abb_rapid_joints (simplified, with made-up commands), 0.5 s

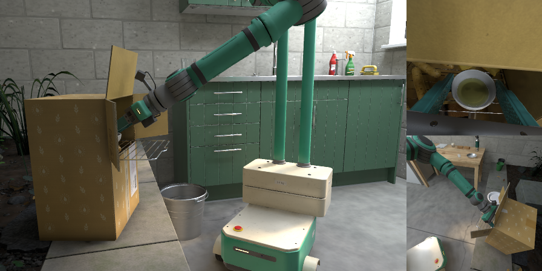R joints -37 75 124 93 12 1 99, 664 -269 741, 33 -78 -53, -92 -39 0, 84. Camera 1302 432 907, -85 -49 -18, -50 87 -1
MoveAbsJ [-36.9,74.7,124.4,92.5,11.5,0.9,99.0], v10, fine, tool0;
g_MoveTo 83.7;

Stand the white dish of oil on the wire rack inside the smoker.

g_MoveTo 106.7;
